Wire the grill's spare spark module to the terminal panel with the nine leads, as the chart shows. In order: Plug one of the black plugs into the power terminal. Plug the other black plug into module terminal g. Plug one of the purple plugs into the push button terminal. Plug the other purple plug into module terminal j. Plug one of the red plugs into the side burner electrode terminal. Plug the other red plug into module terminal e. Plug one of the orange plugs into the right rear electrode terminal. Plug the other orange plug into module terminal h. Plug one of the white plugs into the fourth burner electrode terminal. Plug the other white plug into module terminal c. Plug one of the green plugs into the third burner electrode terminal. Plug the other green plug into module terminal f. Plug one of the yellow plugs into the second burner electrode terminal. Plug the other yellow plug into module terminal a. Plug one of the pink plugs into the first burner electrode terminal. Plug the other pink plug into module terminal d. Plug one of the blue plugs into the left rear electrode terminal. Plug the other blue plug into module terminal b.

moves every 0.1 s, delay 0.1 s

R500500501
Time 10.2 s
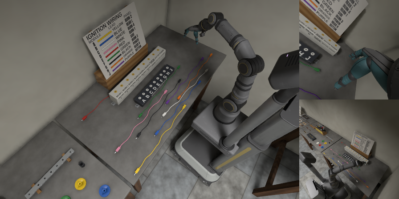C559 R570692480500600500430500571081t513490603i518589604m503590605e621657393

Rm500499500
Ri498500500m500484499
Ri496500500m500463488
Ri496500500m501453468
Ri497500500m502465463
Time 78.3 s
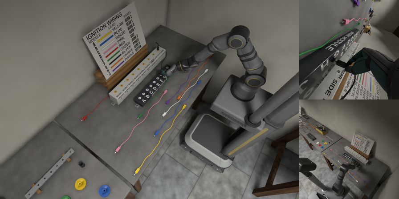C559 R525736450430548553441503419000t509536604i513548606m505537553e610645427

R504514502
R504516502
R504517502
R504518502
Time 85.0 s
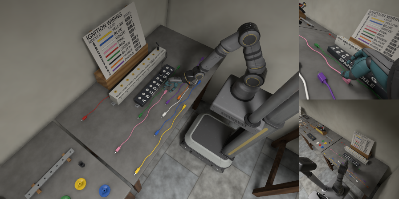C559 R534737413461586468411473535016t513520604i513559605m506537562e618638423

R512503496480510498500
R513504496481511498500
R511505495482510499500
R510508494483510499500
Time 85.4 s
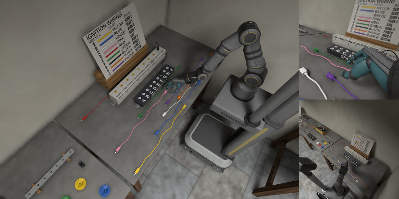C559 R538737411458579455415484551016t513520604i513559605m506537562e620638426

R506511493486508499500
R502513492489506499500
R499513492493503499500
R497512494
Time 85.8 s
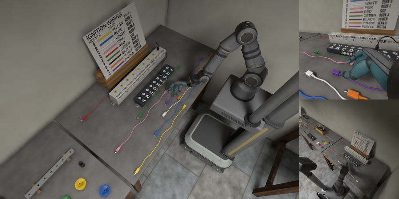C559 R541741408453569444422498563016t513520604i513559605m506537562e617641429

R498508497
R499504499
hold
R500500500
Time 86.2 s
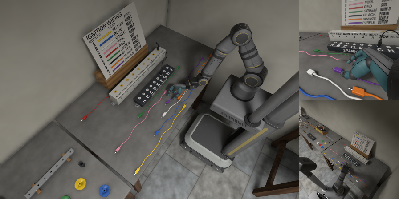C559 R540744406453567443423500564016t513520604i513559605m506537562e614644430

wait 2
R498502499
R496505496
R492510492501501499500
R490514489
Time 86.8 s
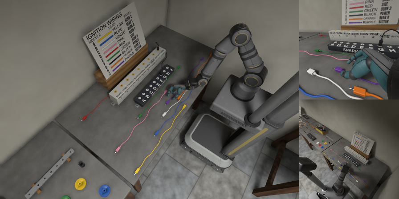C559 R539745405453567443423500564016t513520604i513559605m506537562e612645430

R490515488
R492512490
R495507494
hold
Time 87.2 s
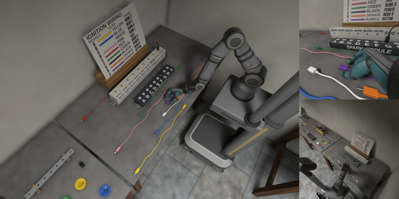C559 R536750401453568444424501564016t513520604i513559605m506537562e607649429

hold
hold
Rt500503500i500497500
Rt500504500i500496500
Rt500504500i500496500
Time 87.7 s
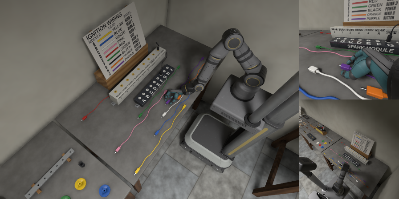C559 R535751400453568444424500564014t513521604i513558605m506537562e606650429

Rt500504500i500496500
Rt500503500i500496500
Rt500503500i500495500
Rt499503500i500495500
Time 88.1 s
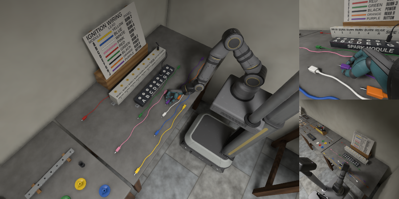C559 R535751400453568444424500564007t513525604i513553605m506537562e606650429

Rt499504500i500495500
Rt500504500i501495500
Rt501505499i501494498
Rt502513495i503486494m500500498
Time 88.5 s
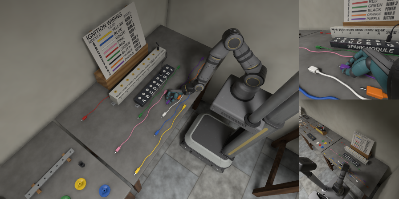C559 R535751400453568444424500564003t513527605i513550606m506537562e606650429

Rt503522490i504479489m500500497
R500499501t503523490i504479489
R501495502i503478489m500500497
R502490503i504478490
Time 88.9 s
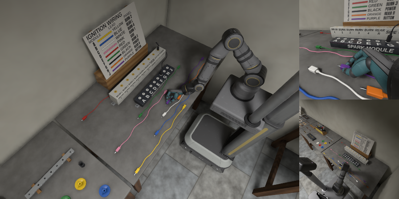C559 R535751400453568444424500564001t513529604i513548605m506537560e606650429

R503482506502501500500m500500497
R504476510504502499500
R505471516508503498500
R505468521512505498500i504478489m500500497
